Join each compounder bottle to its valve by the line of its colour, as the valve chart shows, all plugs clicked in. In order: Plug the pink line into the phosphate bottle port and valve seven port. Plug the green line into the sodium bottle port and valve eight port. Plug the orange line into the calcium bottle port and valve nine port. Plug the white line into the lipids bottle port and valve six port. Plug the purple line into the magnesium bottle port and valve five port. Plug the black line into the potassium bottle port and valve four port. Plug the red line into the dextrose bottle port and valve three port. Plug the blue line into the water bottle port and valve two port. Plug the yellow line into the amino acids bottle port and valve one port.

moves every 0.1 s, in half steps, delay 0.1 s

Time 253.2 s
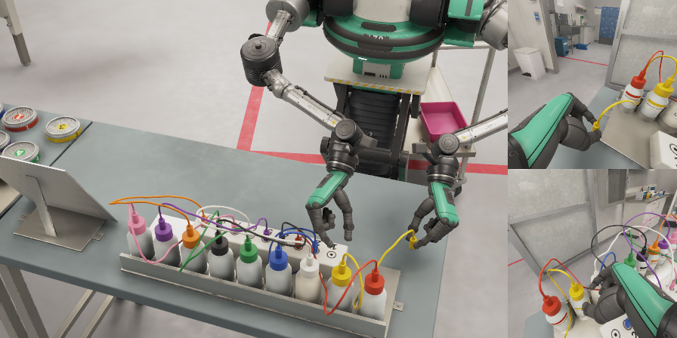C540 R533728466528572436409499459015t515526624i515568626m506543574r490540566l479540559e488690577 L575748478442576470453499588003t515467625i516443626m506456564r490457557l478458552e666691540

R462532617487494492500e402526585 L417484516498472501500e405526463
R454540611487494494500e414524593 L416484514498472501500t501492498e398526470
R448552605489494493500e424524598 L416490514499472503500e390526477
R443558598489494493500e434520601 L417494512499472503500r500500501e387524484
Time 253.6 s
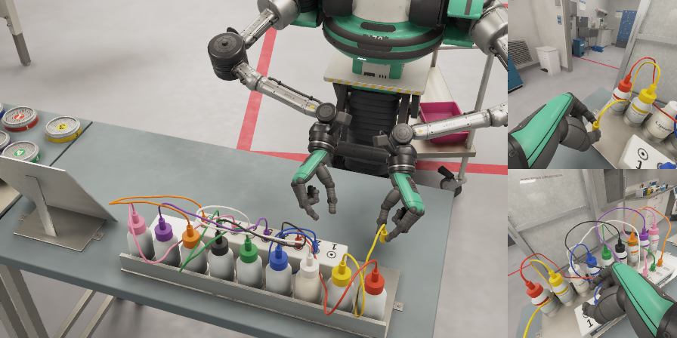C540 R525734489534564431410499456015t515526624i515568626m506543574r490540566l479540559e470695595 L558745480449575458436500577003t515466624i516442626m506456565r490457557l478458552e646697534

R440566591487494492500e446522606 L417504506498472501500e382522495
R440568584487494492500e461536613 L420510500498472501500e379518504
R444564570487494494500e478542607 L430516495498472501500i501510497
R453558554488496496500e489538591 L444518490499474503500
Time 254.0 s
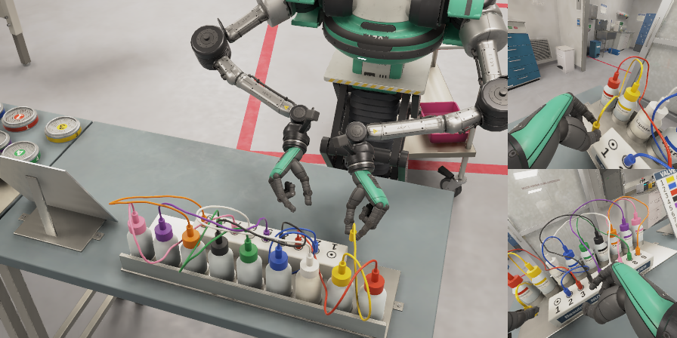C540 R513747507539556427412499452015t515526624i515568626m506543574r490540566l479540559e462702617 L541746481458574448422500563003t515467624i516442626m506456565r490457558l478458553e622701534

R468548536490496495500e499530564 L462518488499480503500r500500499
R481538524492498496500e505526545 L476514487498484501500t502490497i502511496m500500499l501500499
R489524512e507520527 L488510491500490500500t501491498i501509497
R495514504497500499500e507514514 L494504496t501492498i501508497
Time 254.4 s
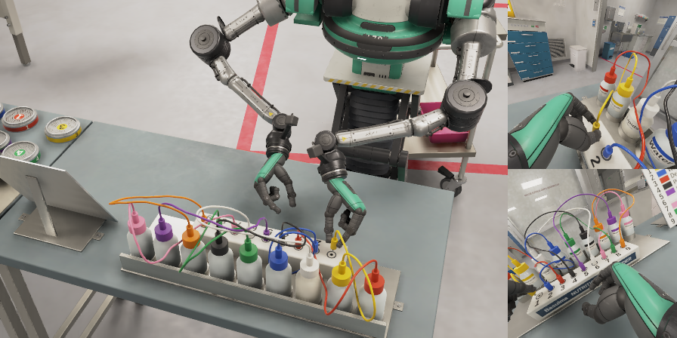C540 R507757514543550424413499450015t515526624i515568626m506543574r490540566l479540559e462707628 L534749478465573442414500551003t515467624i516443626m506456564r490457557l479458552e609702537

Re504508505
hold
L500500500m500500501
hold
